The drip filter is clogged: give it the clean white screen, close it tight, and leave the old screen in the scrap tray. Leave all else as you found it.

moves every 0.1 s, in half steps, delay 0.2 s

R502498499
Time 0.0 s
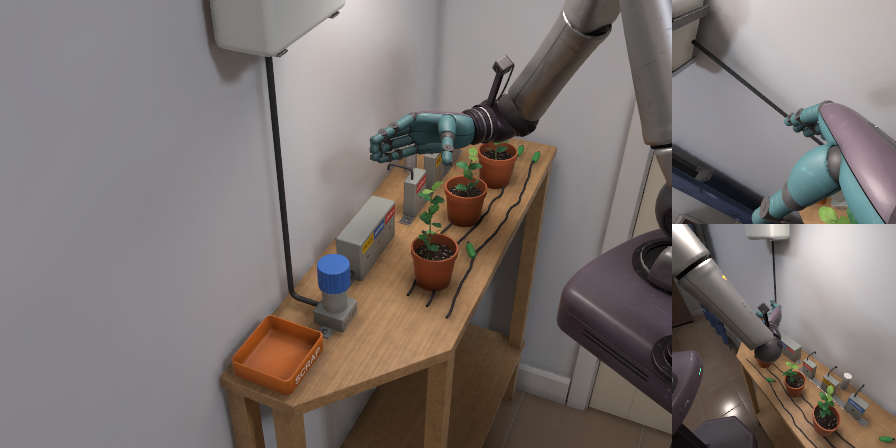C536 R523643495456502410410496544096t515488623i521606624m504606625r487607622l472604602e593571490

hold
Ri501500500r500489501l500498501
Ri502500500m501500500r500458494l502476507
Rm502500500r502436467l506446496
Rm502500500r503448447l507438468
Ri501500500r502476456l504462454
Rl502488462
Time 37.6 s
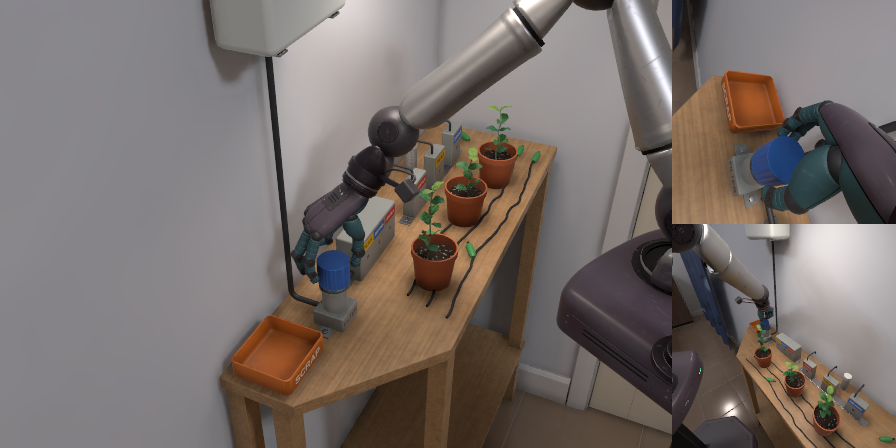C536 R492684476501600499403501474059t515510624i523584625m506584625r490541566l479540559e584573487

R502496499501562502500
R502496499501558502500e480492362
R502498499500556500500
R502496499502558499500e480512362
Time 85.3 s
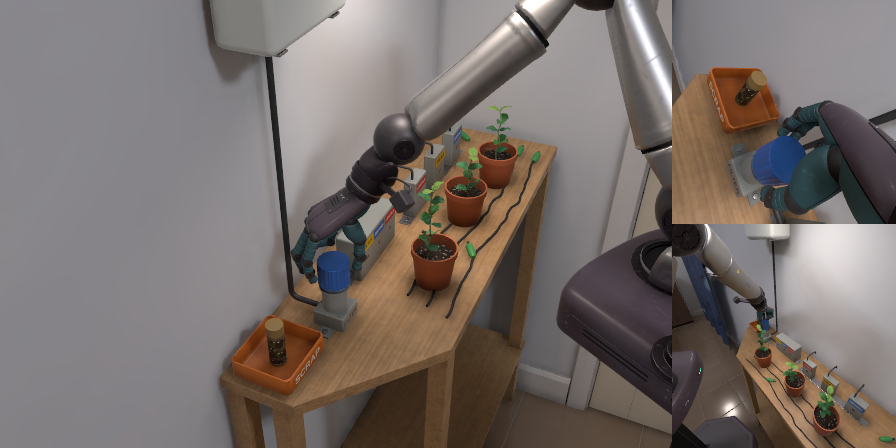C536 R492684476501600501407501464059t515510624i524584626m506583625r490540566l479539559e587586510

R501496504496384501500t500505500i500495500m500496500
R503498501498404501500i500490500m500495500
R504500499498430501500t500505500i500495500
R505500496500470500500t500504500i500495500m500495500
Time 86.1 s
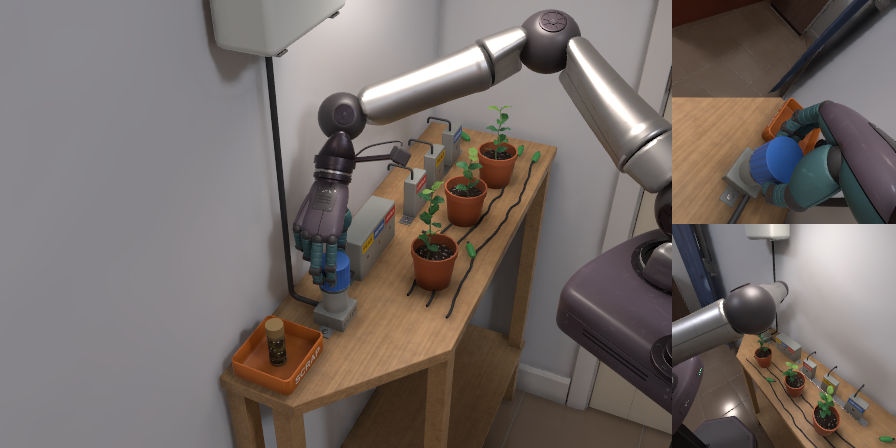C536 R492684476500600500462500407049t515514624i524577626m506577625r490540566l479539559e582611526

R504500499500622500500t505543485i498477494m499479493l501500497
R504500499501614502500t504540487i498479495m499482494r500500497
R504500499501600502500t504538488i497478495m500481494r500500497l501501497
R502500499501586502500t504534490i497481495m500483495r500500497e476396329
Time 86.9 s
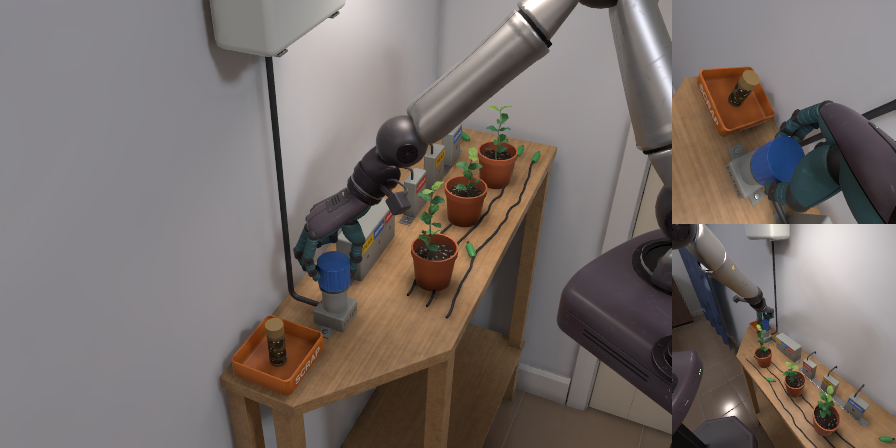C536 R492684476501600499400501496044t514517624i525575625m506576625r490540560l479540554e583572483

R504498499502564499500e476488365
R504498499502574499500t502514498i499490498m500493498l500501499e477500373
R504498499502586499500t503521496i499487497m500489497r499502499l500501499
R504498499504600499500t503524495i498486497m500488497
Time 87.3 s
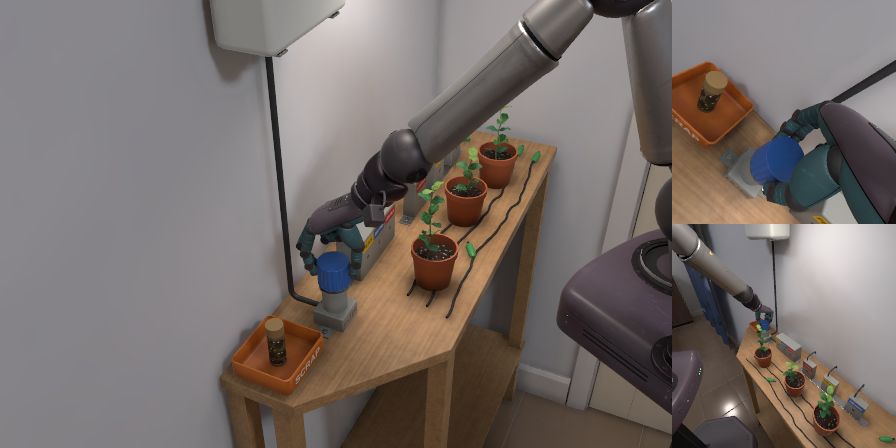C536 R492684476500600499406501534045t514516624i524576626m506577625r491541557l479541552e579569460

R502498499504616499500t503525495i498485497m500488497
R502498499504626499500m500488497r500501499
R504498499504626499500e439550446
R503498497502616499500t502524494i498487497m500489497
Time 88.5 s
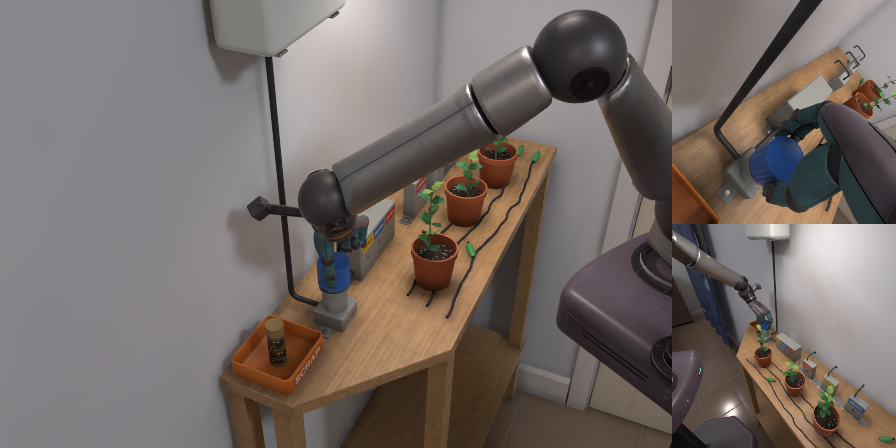C536 R492684476500600500509500600050t515513624i525578626m506578625r490543556l478541551e565581439

R502498499500384500500r500499504l500499504
R504498499500374500500r500500503l500500502
R504498499501376502500r500500502l500500502
R504500499498386501500
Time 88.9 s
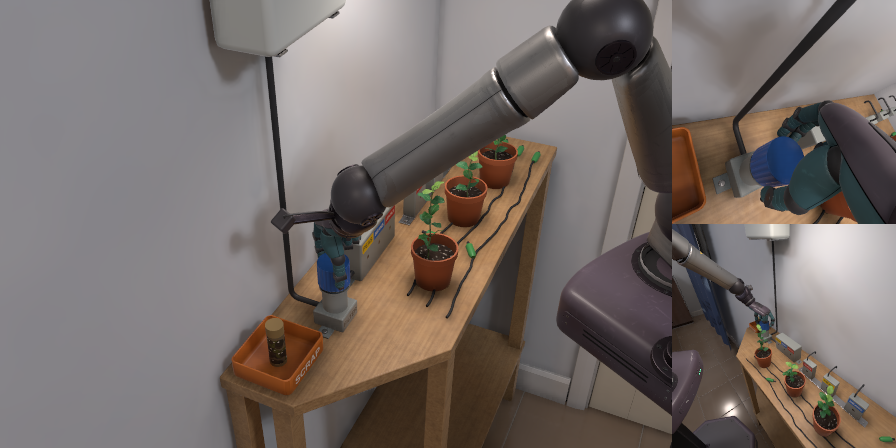C536 R491684476501600500456500590059t515510624i524584626m506583625r490540561l478540555e573573444

R504500499498398501500t500501500r500500502
R503498501499414503500r500500502l501500502
R503496501499428503500r500500502e522500617
R503498501499436503500r500500502
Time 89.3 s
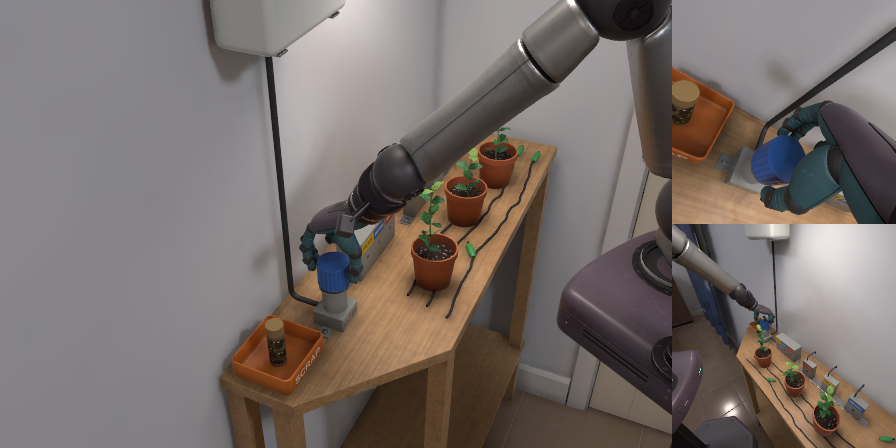C536 R492685476502600500410502543059t515510624i524584626m506583625r490540563l478539557e579569460

R502498499500438500500r500500502l500500501e521522640
R501498502500434500500e525538660
R501496502498430501500e529556667
R501496502496426501500
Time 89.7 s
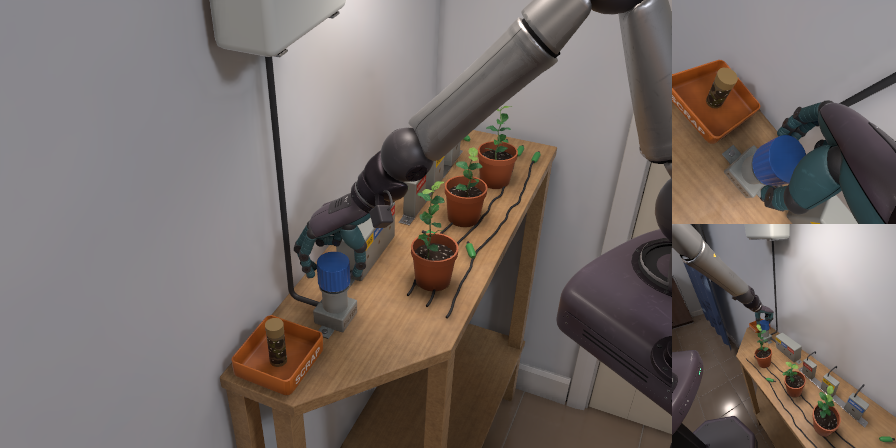C536 R492685476501600501400501506058t515510624i524584626m506583625r490540566l479539559e583572482

R502496499496420501500
R502496499498404501500
R503496501499390503500
R501496502499382503500
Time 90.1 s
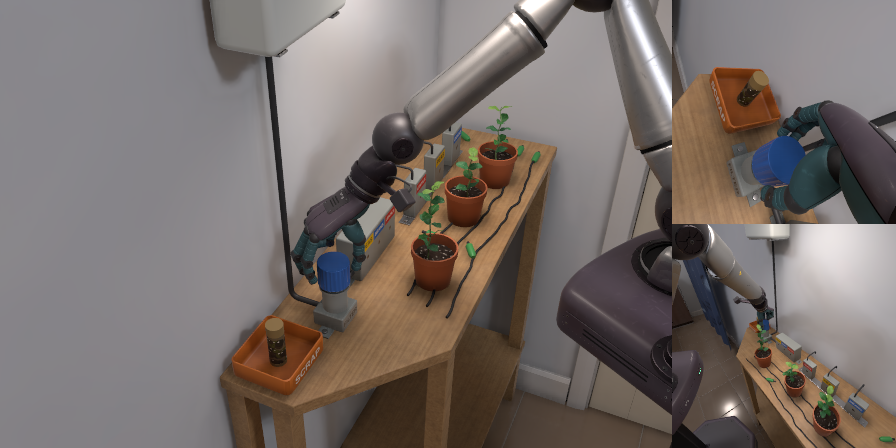C536 R492685476501600500408501462058t515510624i524584626m506583625r490540566l478539559e588587511

R503496501498388501500t500505500i500494500m500495500
R502498499498406501500i500490500
R504500499498434501500i500495500m500495500
R504500499500476500500t500504500i500495500m500495500
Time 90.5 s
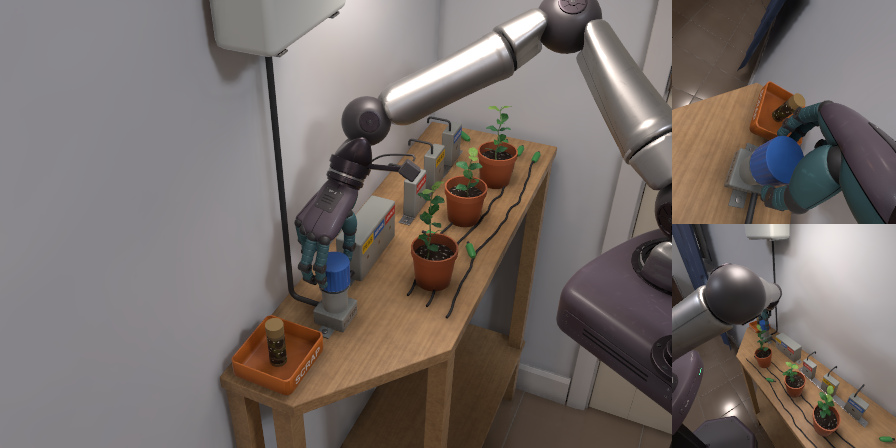C536 R492684476500600501450501413054t515512624i524581626m506581625r490540566l478539559e583612527

R504500499500516500500t500507499i500496499m500497499
R504498499500558500500t501523496i499487498m500490497r500500497l501500498e534454496
R502498499500588500500t503538488i498480495m500483494
R502500499500610500500t505543485i497478494m500481493r500500497l501500497
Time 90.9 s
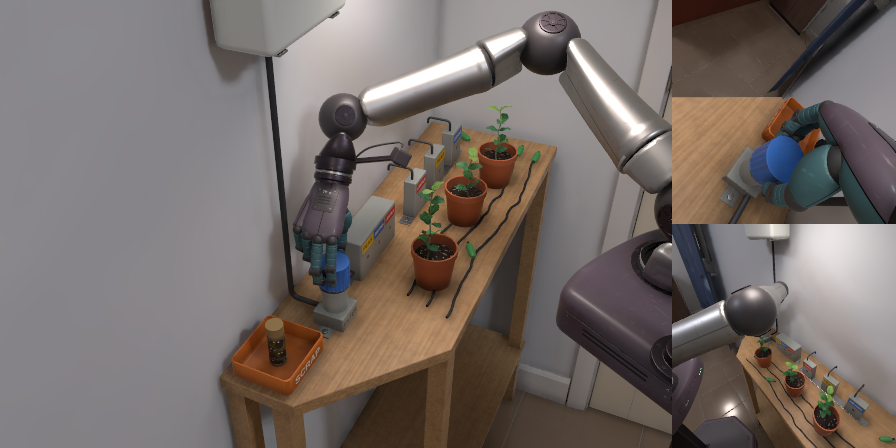C536 R492684476500600500461500408047t515515624i524576625m506577625r490540566l478539559e583612527

R503500497500622500500t505541487m499480494r500500497
R504500499500614500500t504537488i497479495m499481494r500500497l500500498
R502500499501598502500t504533491i498482496m500484496r500500497l500500498
R503500501501584502500t504526494i499486497m500488497r500500497l500500498e473392328
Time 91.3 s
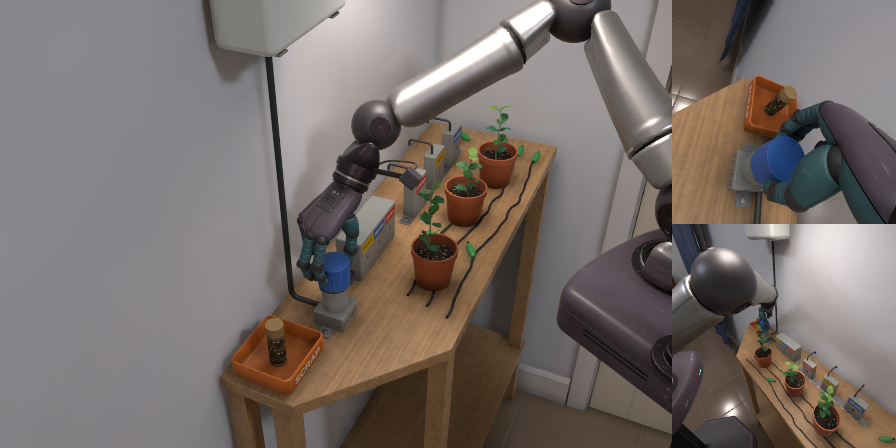C536 R492685476501600500414501449043t514517624i524575625m506576625r490540562l479539556e588588512

R503500501501578502500t503518497i499490499m500491499l500501498
R504500501500572500500t503513498i499492499m500494499r500501497l500501498e469442329
R504500499500568500500t503511498i499493499m500495499l500501498e472462339
R504500499502564499500i499492499m500494499l500501498
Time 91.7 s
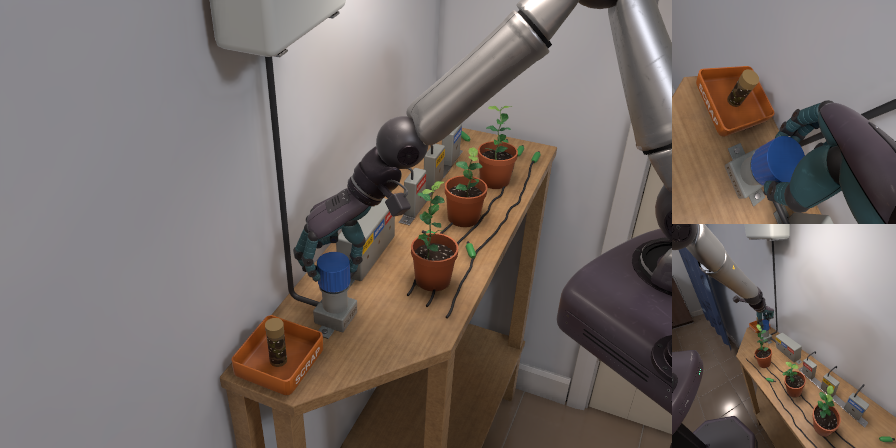C536 R492685476500600500400500497044t514516624i524575625m506576625r490540559l479540554e583572483

R504498499502564499500t503516497i499490498m500492498r499501499e478490369
R504498499502576499500t503524495i498486497m500488497e477500379
R504498499502588499500t503530493i498483497m500485496r499502499
R502498499504602499500
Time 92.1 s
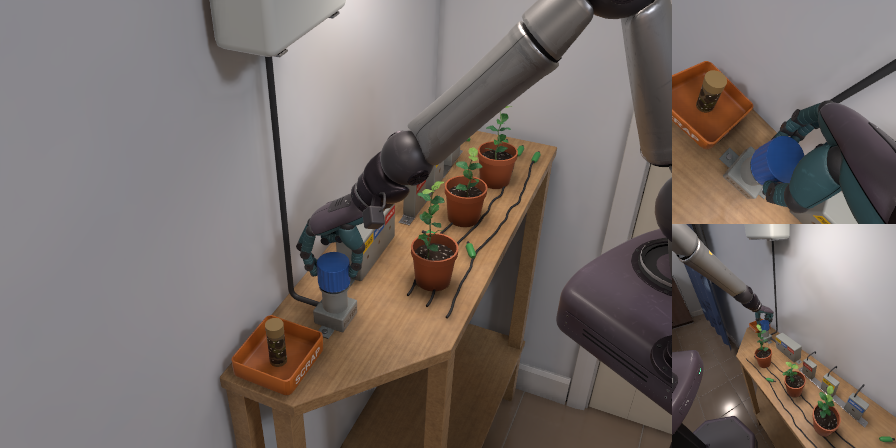C536 R492685476500600499406501535045t515516624i524576625m506576625r490541557l478541551e579569460

R502498499504616499500t503529493
R502498499502626499500t503527494i498484497m500487497
R504498499502626499500t503524495i498487497m500489497
R503498497501614497500t502520496i498489498m500491498
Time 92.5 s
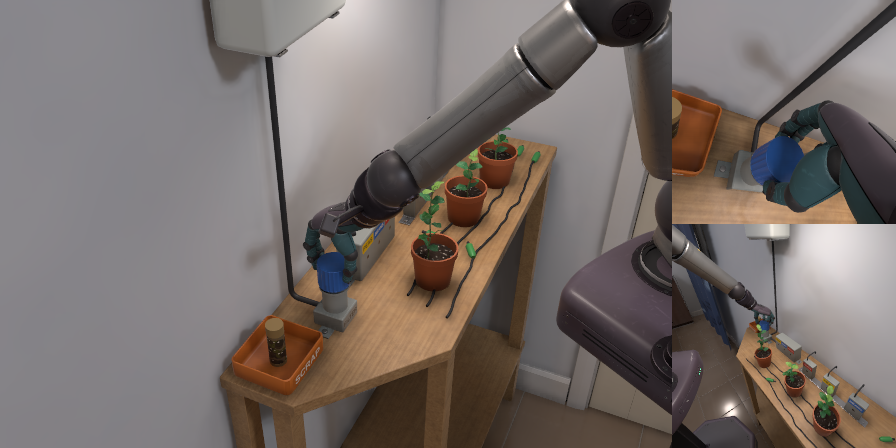C536 R491685476499600499443501582044t515516624i524575626m506576625r490543556l478541551e573573446

R503500497501590497500t502516497i499491498m500493498
R503500497501564497500t501510499i499494499m500496499
R503498497499536498500t500503500i500498500m500499500
R503498497499518498500t500499500i500501500m500501500
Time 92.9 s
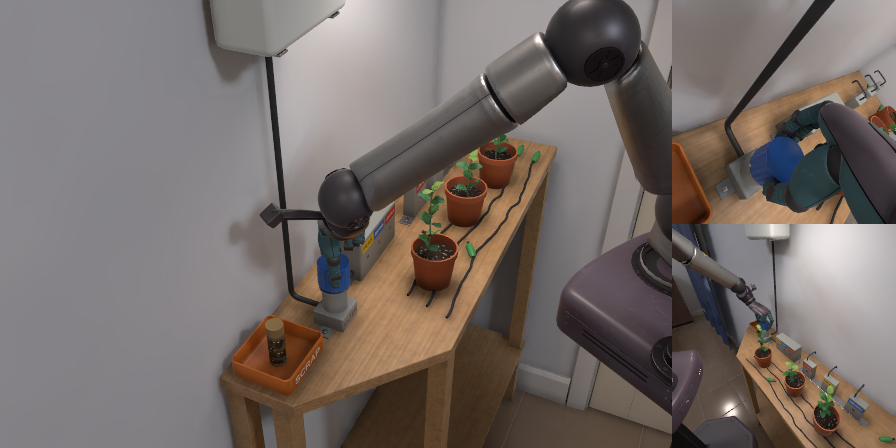C536 R492685476499600500503500600045t515516624i524575626m506576625r490543556l478541551e564580440

Rt500497500i500503500m500503500
Rt501494500i500507500m500506500r500500501l500500501
R504500499t501494500i499508500m500507500r500499502
Rt500497500m500504500r500498506l501498505
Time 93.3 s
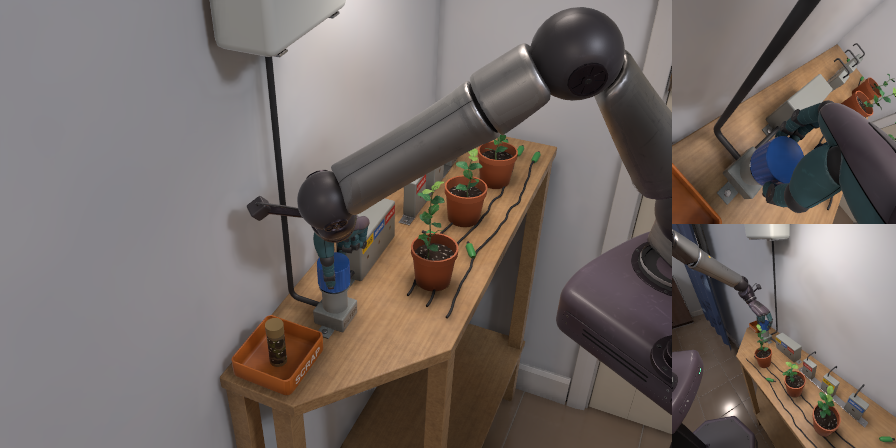C536 R492685476500600500515500599050t515514624i524578626m506579626r490543556l478541551e563582440

Ri499502500r500499504l500499503
R503498501500494500500t500501500i500499500l501497504
R502498499500480500500r500500502l501499503
R502498499500460500500l501499503
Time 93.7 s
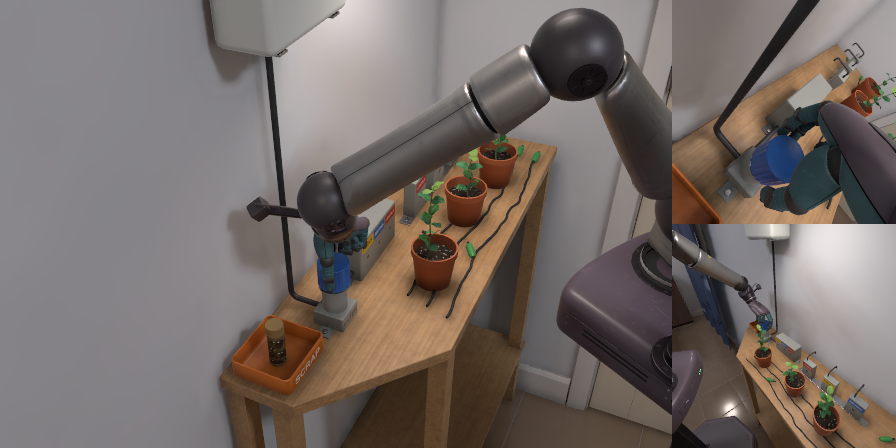C536 R492685476500600500514500599060t515509624i523585626m507584626r490541561l478540555e563582440

R502498499500432500500r500500502
R503498501500406500500r500500502
R504498501500384500500r500500502l500500501
R504498499501374502500
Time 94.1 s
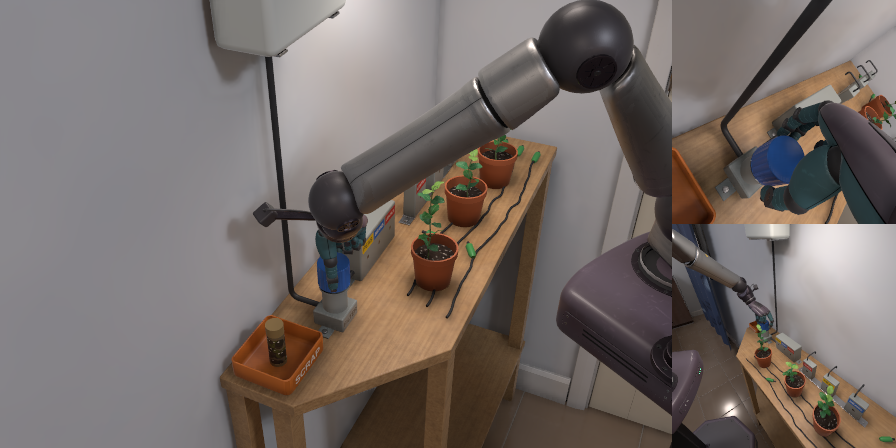C536 R491685476500600500488500599059t515510624i524584626m507584626r490541563l479538558e568577442

R503498497499376503500r500500501
R503500497498386501500r500499501
R504498499498400501500
R503498501501416502500e522492604
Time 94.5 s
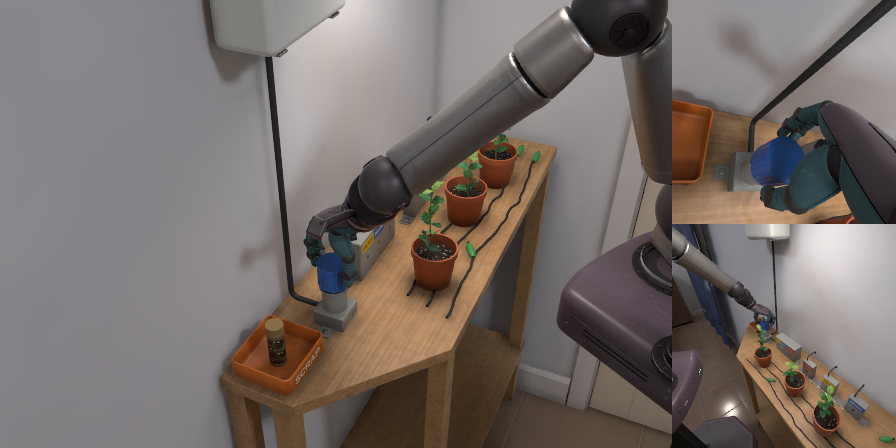C536 R492685476501600500425501567059t515510624i524583626m507584626r490541565l478538559e577570452

R503496501499430503500
R503498501501436502500e521512628
R501498502498438501500e525524645
R501498502498434501500
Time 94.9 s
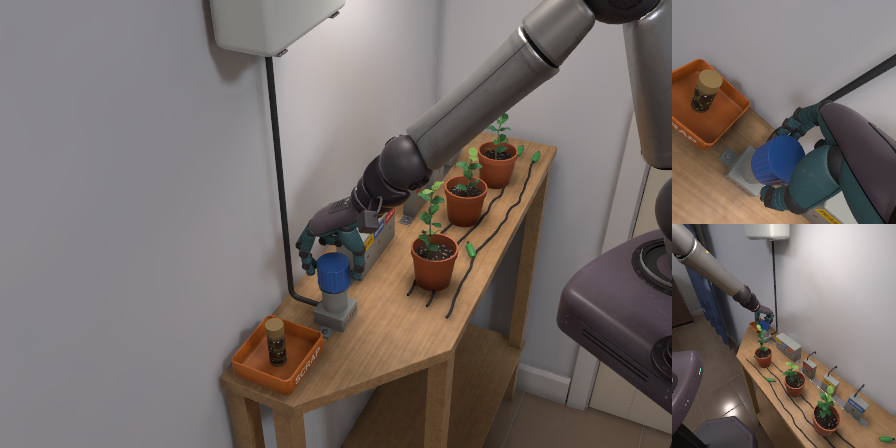C536 R492685476501600500403501523059t515510624i524583626m507584626r490540566l478538559e581570471

R502498499498430501500e529560671
R502496499498426501500
R502494499498418501500
R500494500498402501500
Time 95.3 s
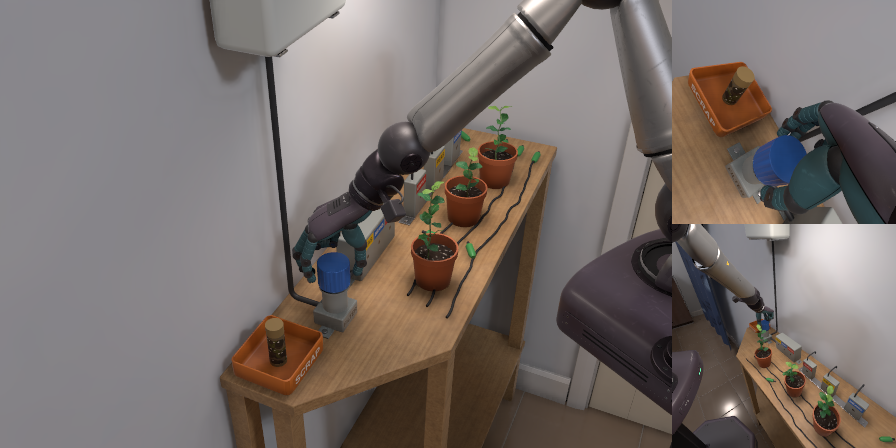C536 R492685476501600501401501484059t515510624i524583626m507584626r490540566l478538559e585578498

R501494504498388501500
R501496504497382503500
R503498501496388501500t500505500i500494500m500495500
R504500499498408501500i500490500
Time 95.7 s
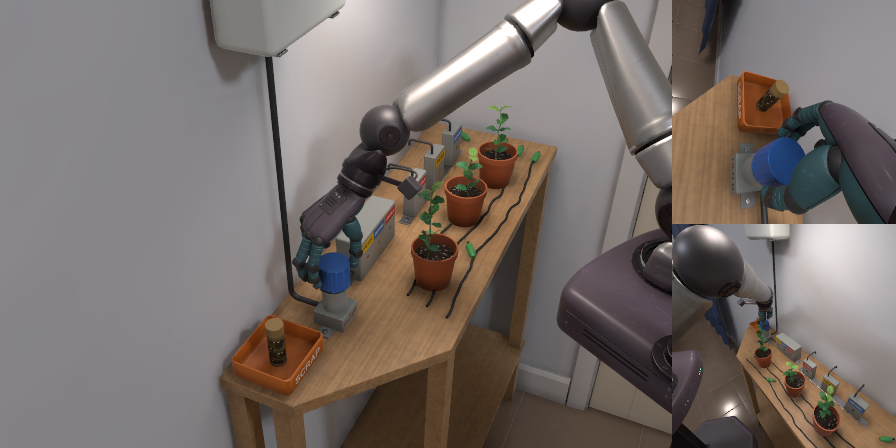C536 R492685476501600501426501433059t515510624i524583626m507584626r490540566l478538559e587604525

R503500497500438500500t500505500i500496500m500495500
R504500499500480500500t500504500i500495500m500494500
R504498499500520500500t500501500i500497499m500499499
R504498501500562500500t501518498i499489498m500492498r500500499l501501499
